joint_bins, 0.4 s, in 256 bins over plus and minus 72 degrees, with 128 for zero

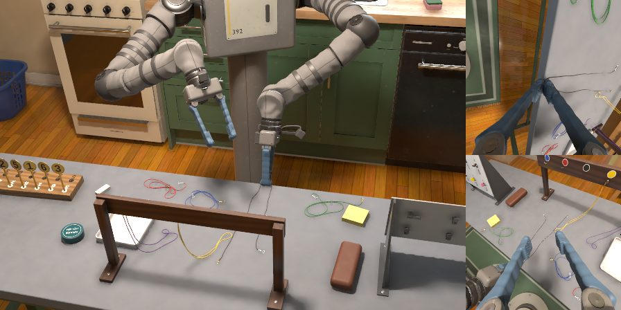R joints 54 46 -41 120 78 -100 68, 616 -199 1059, 69 21 -69, 29 -96 0, 50. L joints 92 9 -120 97 72 -60 7, 557 -62 828, 43 -20 -88, 80 -37 47, 0. Camera 1907 -356 1965, -79 12 -60, 18 98 -5

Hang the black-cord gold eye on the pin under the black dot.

128 128 128 128 128 128 128 104 130 128 128 129 129 128 128 0
